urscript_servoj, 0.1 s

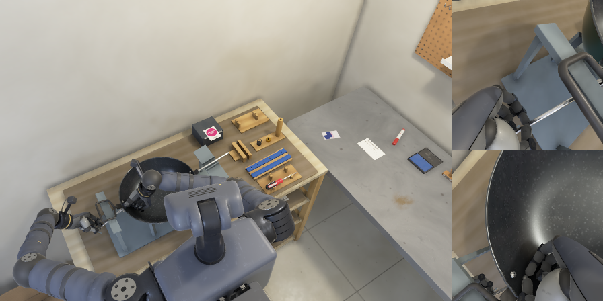R joints 49 9 -61 88 46 -79 142, 533 116 167, 4 85 -53, 31 -51 -80, 0, tips 17 36 106, 19 56 108, 7 44 74, -10 40 66, -22 39 60. L joints 75 43 -111 59 140 -59 -4, 530 236 97, -64 -49 -58, -76 33 56, 0, tips 17 -41 105, 19 -56 107, 7 -45 63, -10 -43 56, -22 -41 51. Torso joints 772. Base. Camera -297 180 1478, 52 -33 -78, -51 -86 2
servoj([0.8579, 0.1579, -1.0696, 1.5331, 0.7987, -1.3781, 2.4728]) # right
rq_move(255) # right
set_thumb([0.017, 0.036, 0.106]) # right
set_index([0.019, 0.056, 0.108]) # right
set_middle([0.007, 0.044, 0.074]) # right
set_ring([-0.010, 0.040, 0.066]) # right
set_little([-0.022, 0.039, 0.060]) # right
servoj([1.3158, 0.7449, -1.9340, 1.0293, 2.4486, -1.0251, -0.0642]) # left
rq_move(255) # left
set_thumb([0.017, -0.041, 0.105]) # left
set_index([0.019, -0.056, 0.107]) # left
set_middle([0.007, -0.045, 0.063]) # left
set_ring([-0.010, -0.043, 0.056]) # left
set_little([-0.022, -0.041, 0.051]) # left
set_torso([0.772])
set_base([0.000, 0.000, 0.0000])

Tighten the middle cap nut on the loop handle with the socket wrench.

servoj([0.8560, 0.1546, -1.0725, 1.5285, 0.7959, -1.3758, 2.4731]) # right
set_thumb([0.017, 0.034, 0.106]) # right
set_index([0.018, 0.052, 0.108]) # right
set_ring([-0.010, 0.040, 0.065]) # right
set_little([-0.021, 0.038, 0.059]) # right
servoj([1.3160, 0.7452, -1.9341, 1.0294, 2.4483, -1.0256, -0.0652]) # left
rq_move(254) # left
set_thumb([0.023, -0.062, 0.092]) # left
set_index([0.028, -0.027, 0.074]) # left
set_ring([-0.011, -0.042, 0.056]) # left
set_little([-0.021, -0.041, 0.052]) # left
set_base([0.000, 0.000, 0.0002])
